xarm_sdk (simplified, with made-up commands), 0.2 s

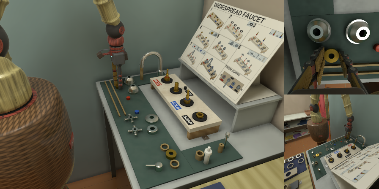R 375 386 23, 0 -1 -100, 23 -97 1, 35. Camera 398 -597 599, 8 83 -55, 100 -10 -1
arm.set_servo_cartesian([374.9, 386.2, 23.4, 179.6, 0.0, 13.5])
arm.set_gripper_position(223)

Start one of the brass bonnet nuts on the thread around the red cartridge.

arm.set_servo_cartesian([376.9, 386.3, 43.3, 179.6, 0.1, 14.0])
arm.set_gripper_position(186)
